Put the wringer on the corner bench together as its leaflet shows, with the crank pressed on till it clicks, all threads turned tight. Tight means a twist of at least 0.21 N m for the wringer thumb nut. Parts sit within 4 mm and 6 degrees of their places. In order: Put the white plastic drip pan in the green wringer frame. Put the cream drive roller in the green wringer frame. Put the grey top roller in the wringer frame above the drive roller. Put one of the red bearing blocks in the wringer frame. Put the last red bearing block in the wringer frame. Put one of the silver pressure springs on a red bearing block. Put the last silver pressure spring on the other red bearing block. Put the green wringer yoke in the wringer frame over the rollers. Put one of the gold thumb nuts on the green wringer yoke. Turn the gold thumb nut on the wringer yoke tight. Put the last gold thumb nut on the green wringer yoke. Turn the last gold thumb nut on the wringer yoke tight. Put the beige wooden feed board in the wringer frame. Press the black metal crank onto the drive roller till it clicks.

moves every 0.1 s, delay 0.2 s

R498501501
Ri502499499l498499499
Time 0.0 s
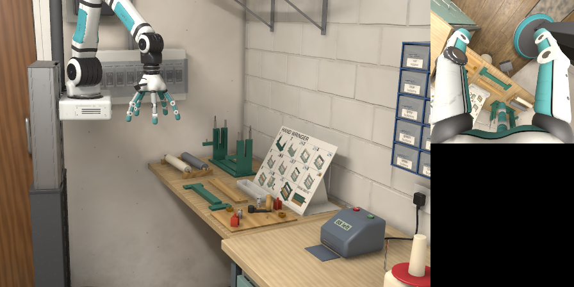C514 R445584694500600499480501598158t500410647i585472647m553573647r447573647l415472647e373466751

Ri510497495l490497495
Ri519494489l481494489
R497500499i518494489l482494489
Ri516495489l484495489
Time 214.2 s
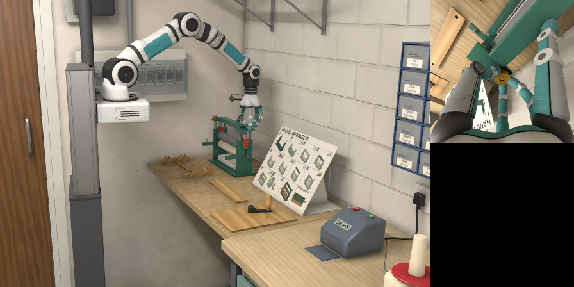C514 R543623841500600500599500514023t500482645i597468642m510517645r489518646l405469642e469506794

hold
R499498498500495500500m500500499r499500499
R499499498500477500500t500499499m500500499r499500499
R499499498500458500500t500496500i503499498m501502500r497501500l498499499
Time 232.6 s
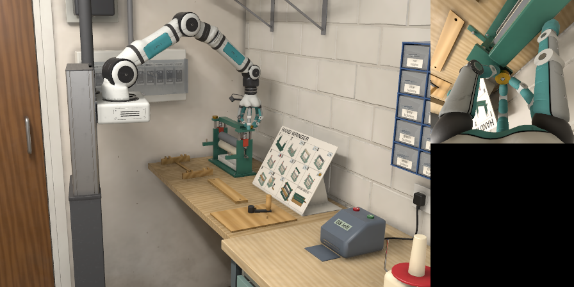C514 R543623841501600501596499527028t500479645i597469642m512519645r489520646l398467638e469506794

R499499499500448500500t500499500i505498496
R499499499500449499500t500498502i516494487m502501502r498498501l489497491
R499499498500449499500t500501502m501499502r500496501
R499498498500452500500
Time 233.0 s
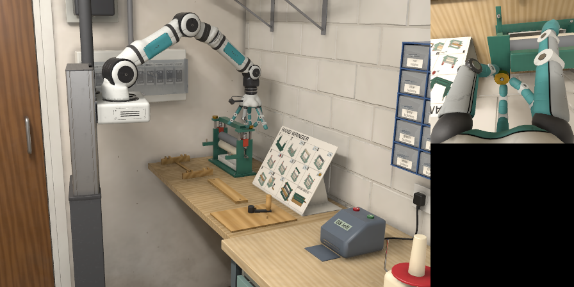C514 R543624841500600501547499588032t500477645i598469642m513520645r487522646l398467638e469507794

R499498499500470500500t500504500m498497500r502496500
R499499499t500501500m500499500r501499500
Rt500508496i499500501m497493497r505493496l502500502
Rt500516491i496501504m494487493r509488492l505501505
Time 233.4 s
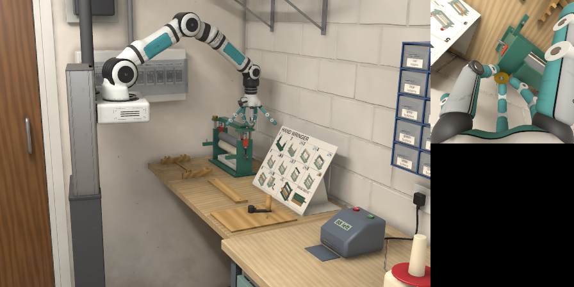C514 R543623841500600501493499600029t500478647i613463629m512520646r487518647l387464629e469506794

R499499498500504500500t500523486i493502506m490482489r513482488l506502505
R499499498500522500500t500516491i493503506m494490494r509485491l506502505
R499498498500541500500i494502505l506502505
R499498498500550500500t500516491i494502505m493491494r507484491l506502505
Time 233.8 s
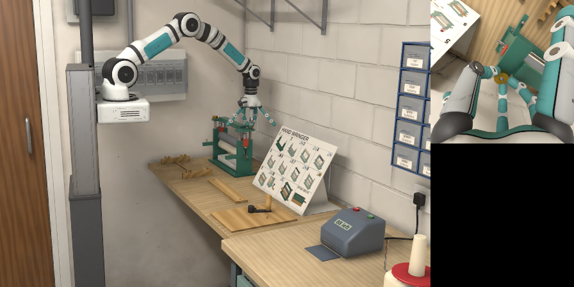C514 R543624841500600501501499600023t500481645i608465633m510516644r489518646l392465634e469507794

R499498498500552500500t500519488i494502505m491488492r509482489l506502505
R498498498501552500500t500521487m490487491r510480487
R498498498501552500500
R499498498500552500500t500520487
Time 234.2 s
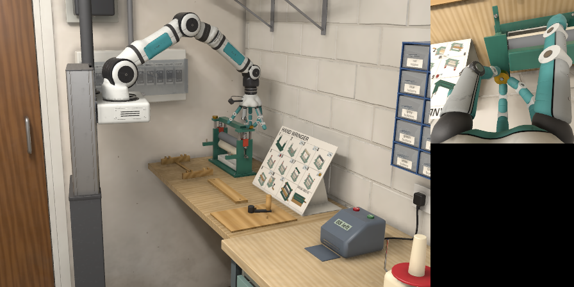C514 R543624841501600500569499572023t500482645i601467639m510516644r489518646l399467639e469507794

R499498498500551500500t500519488i501500500r510481488
R498498497501538500500t500509495i500501500m495494496r504490495
R498498497501517500500t500501500i499500500m499500500r500500501
R498498497500504501500t500499500i500499500m500501500r499500500
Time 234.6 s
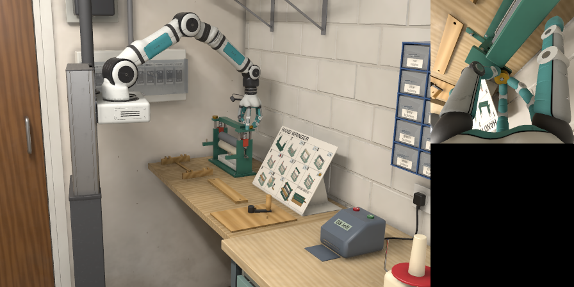C514 R543624841501600500600499505023t500482645i600467640m510516645r490518646l400468640e469507794

Ri502499499r499500500
R499499498500486500500t500499499m499500499r499500499
R499499498500464499500t500499499m500500499r499500499
R499499498500451500500t500496500m502502499r497503499
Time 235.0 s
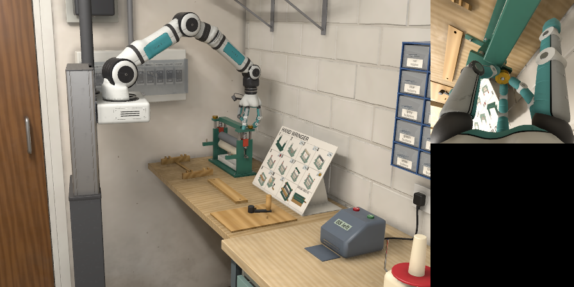C514 R543623841500600501600500499027t500480645i599468641m512518646r489520647l400468640e469506794

R499499499499448500500t500496500m503502499
R499499499499449500500t500497500r498502500
R499499499500449500500i503499498m501501500l497499498
R499499499500449500500t500500502i513496489m502500502r499498501l487496489
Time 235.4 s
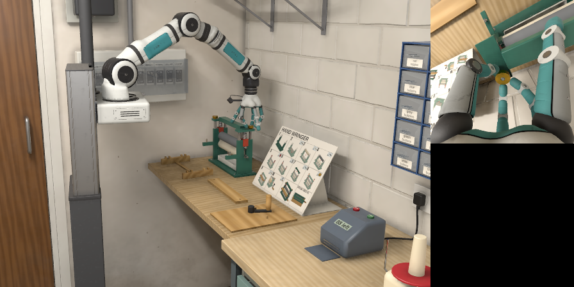C514 R543624841501600500575500566034t500476645i600468640m513521645r486522646l400468640e469507794

R499499499500448499500t500501502m499497502r500496501
R499498499500455499500t500502502m500498502
R499498498500475500500t500505500m498497500r502496500
R499499498500492500500t500502500
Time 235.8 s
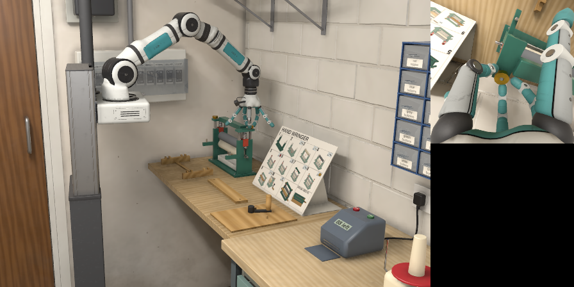C514 R543624841501600500507500600033t500476647i608465633m514520646r485521647l392465633e469506794

Rt500510495i502499498m496491496r506493496l498499498
R498499498500507500500t500517490i499500501m493486492r509487492l501500501
R498499499500527500500t500520488i495501504m492485492r511485490l505501504
R499499499500545500500t500513493i494502505m496492496r507488493l507502505
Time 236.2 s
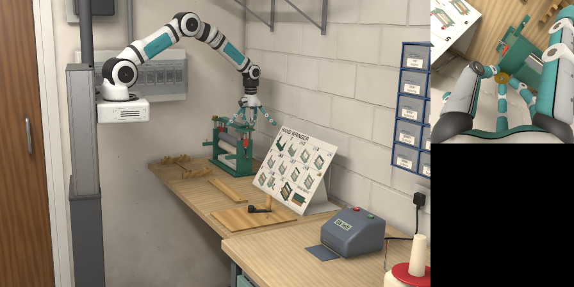C514 R543624841501600500494500600025t500480646i609464632m510517645r487518646l390464632e469506794

R499498498501551500500t500516491i494502505m494491495r508485492l507502505
R499498498501551500500t500519488i495502504m491488492r509483489l506502505
R499498498501551501500t500520488r509482489l506502504
R499498498501552501500t500518489i497501502m490488492l506502504
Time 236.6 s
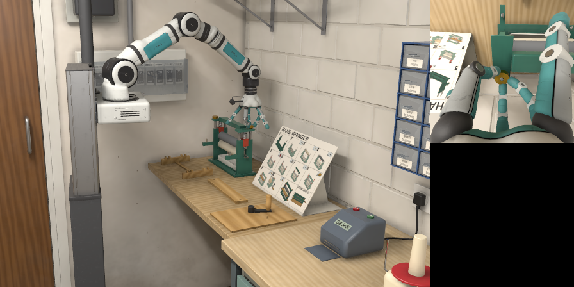C514 R543624841501600500557499582023t500482645i603466637m511516645r489518646l398466638e469506794

R498498498500552500500r508481489l504501502
R498498498500550500500t500515491m490491493r507484491l503501501
R498498498500534500500t500506497i501500500m494497497r502492497l499500500
R499498498500514500500t500499500m497502500r499500500l498499499
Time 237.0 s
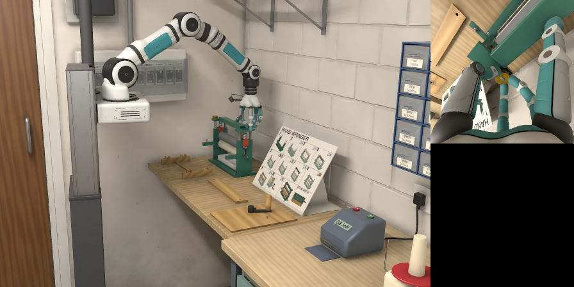C514 R543624841501600500598499518023t500483645i600467640m514514645r491519646l404468642e469506794

Rm497502500r497500500
R499499499500499500500t500499500m497502500
R499499498500482500500t500499500m497502499r498500500
R499499498500461500500t500497500m498503499r498501500
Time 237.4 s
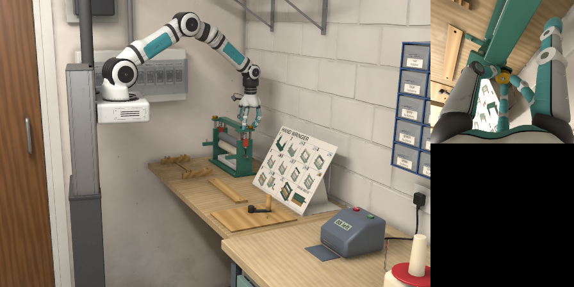C514 R543623841501600500600499497027t500481645i599468640m516515646r490521646l403468641e469506794

R499499498500451500500t500494500i505498496m500506499r496503500l496499497
R499499499500448500500t500494501i509497493m502506500r495504500l491498493
R499499499500448500500t500495501i507497494r496502500l489497492
R500499499500448499500t500497501i511496491m502502501r498500500l489497492
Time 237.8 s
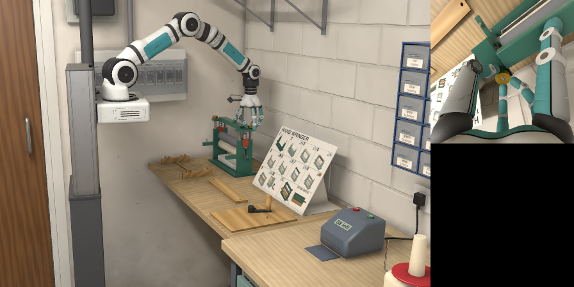C514 R543624841501600500585499553033t500477645i600468640m514520645r487522646l401467640e469506794

R500499499500448499500m501500501l493498494
R499500498499450500500i507498494l496499496
R499500498499466500500t500499500
Ri503499497l498499498
